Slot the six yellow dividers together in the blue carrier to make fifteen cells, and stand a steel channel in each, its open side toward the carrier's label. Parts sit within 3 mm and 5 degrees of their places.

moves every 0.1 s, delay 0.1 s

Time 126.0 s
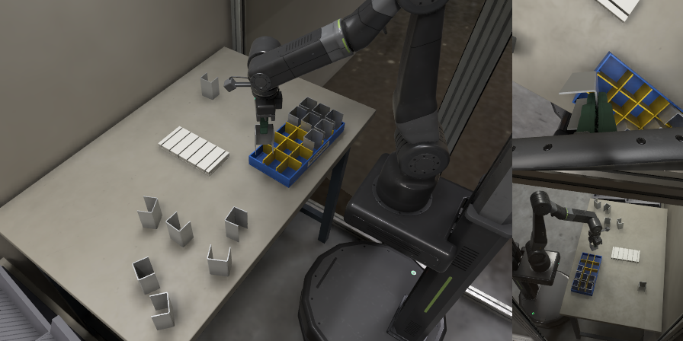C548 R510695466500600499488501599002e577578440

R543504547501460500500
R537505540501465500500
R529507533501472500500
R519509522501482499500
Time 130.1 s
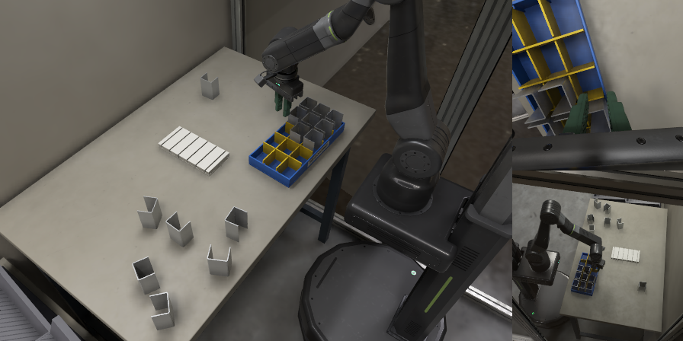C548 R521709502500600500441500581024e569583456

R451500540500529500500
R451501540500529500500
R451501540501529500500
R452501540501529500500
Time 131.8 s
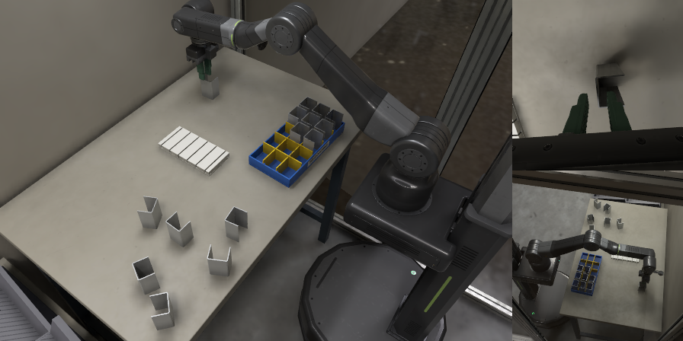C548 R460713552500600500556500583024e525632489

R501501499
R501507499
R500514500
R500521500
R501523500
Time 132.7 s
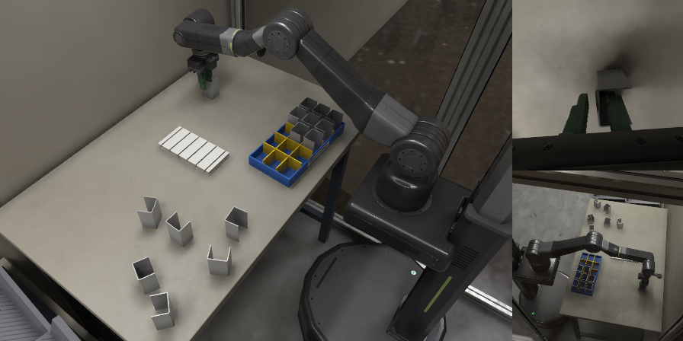C548 R460724552500600500556500583024e524637490

hold
hold
hold
hold
R501493500
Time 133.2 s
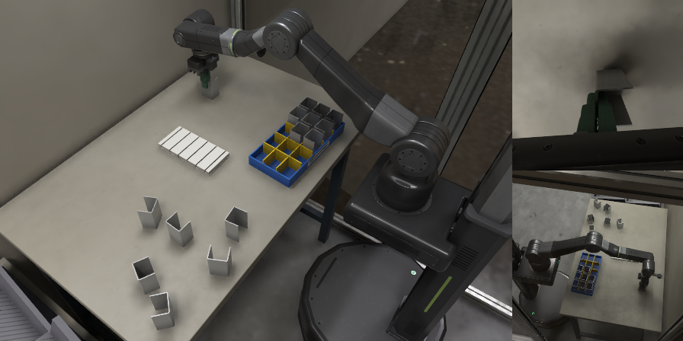C548 R460724552500600500556500583002e523637490

R501486500
R501473499
R501461498
R505449495500504500500
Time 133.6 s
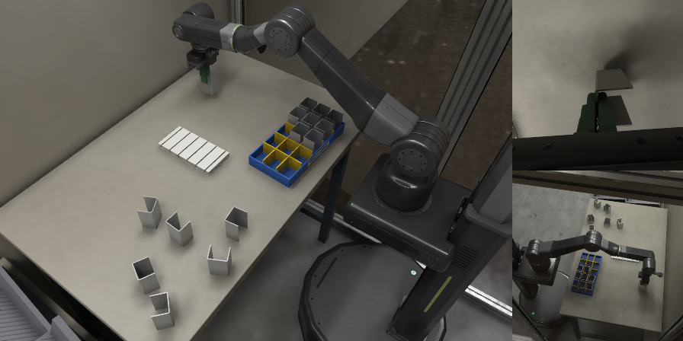C548 R460716552500600500556500583002e524634489

R513445490500509500500
R527455478500519500500
R540471467500529500500
R548486460500535500500
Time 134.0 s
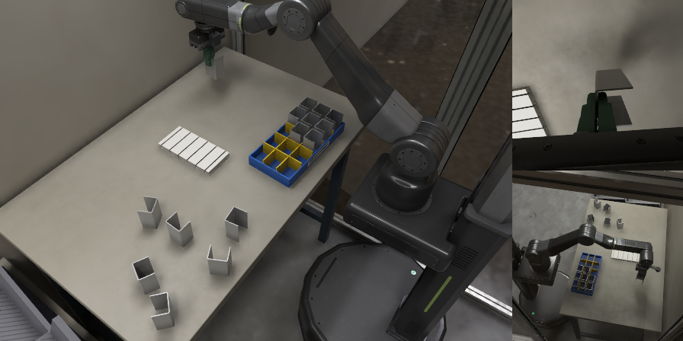C548 R468697545500600500572500570002e532620484

R551495459500538500500
R551500459500538499500
R550501459499538499500
R550502458499538500500
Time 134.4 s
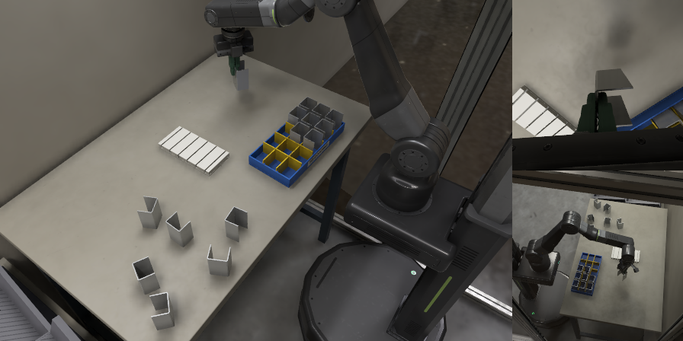C548 R489695528500600500598500521002e548598471

R551502458500537500500
R551502459500537499500
R548503461500536499500
R542505466500532500500
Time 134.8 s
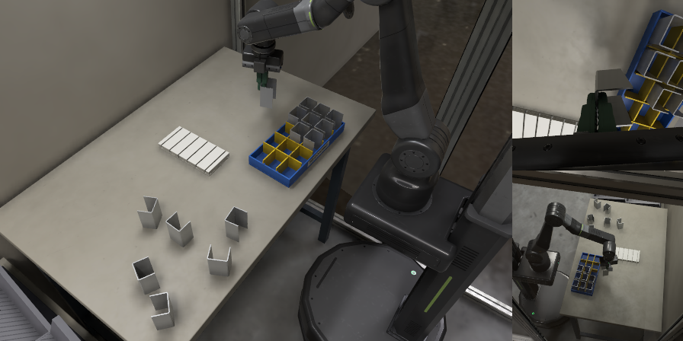C548 R510696510500600500594500466002e564585460

R534506472500526500500
R523507482499517500500
R512507490499509500500
R505504496
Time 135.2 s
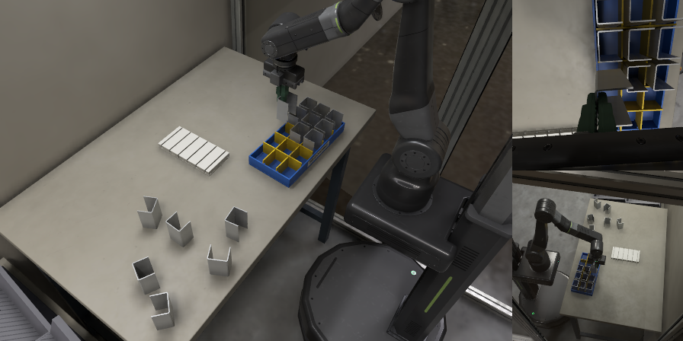C548 R523700500499600500578501438002e574580452

hold
hold
R500505500
R500513499
R500524499
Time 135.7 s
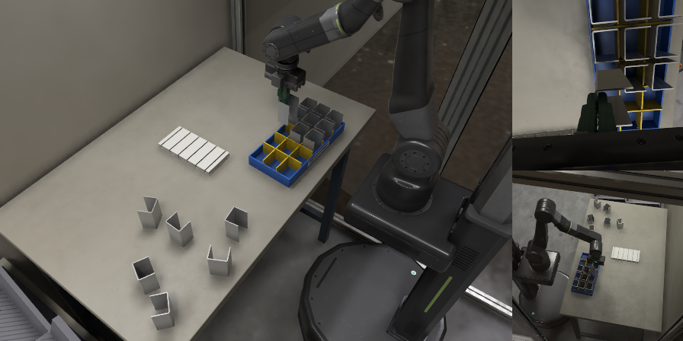C548 R523701499500600500577500437002e574580453

R501532500
R501534500
R501531500
R500524499
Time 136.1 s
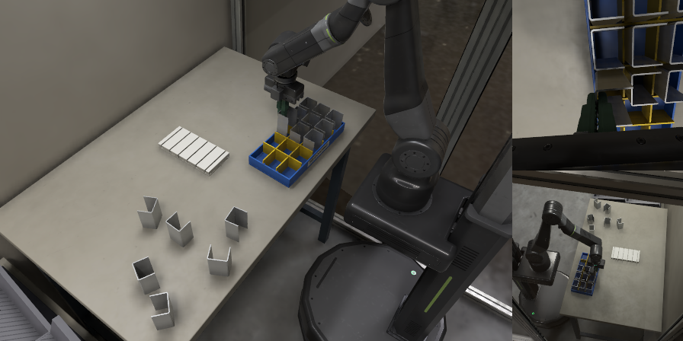C548 R523714499500600500577500437002e566584457

R501518499
R501510499
R501504500500500500522
R501501500
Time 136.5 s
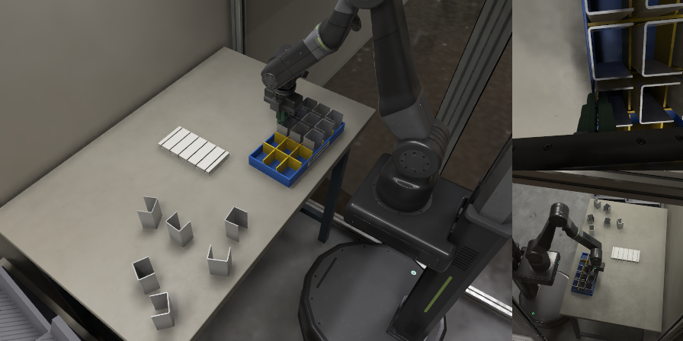C548 R523722499500600500577500437002e559588460

hold
hold
hold
R501499499
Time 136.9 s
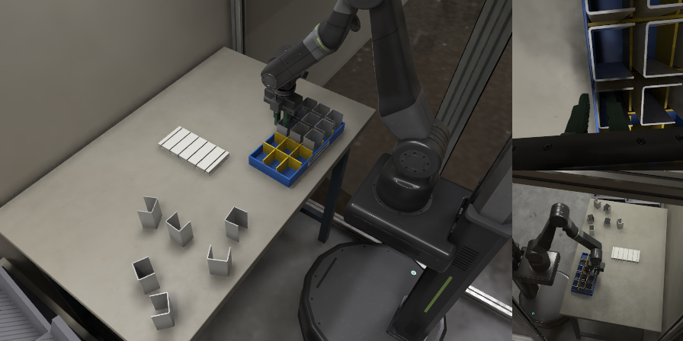C548 R523723499500600500577500437024e559588461

R501498499
R501493499
R500486499
R499475495
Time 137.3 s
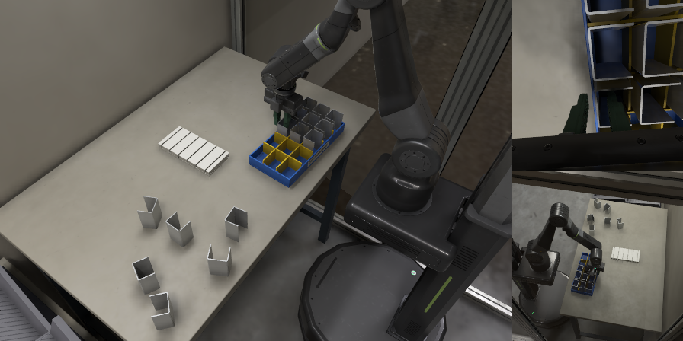C548 R523722499500600500577500437024e560587460

R496468488
R488472470500498500500
R481481453500497500500
R476491443500496500500
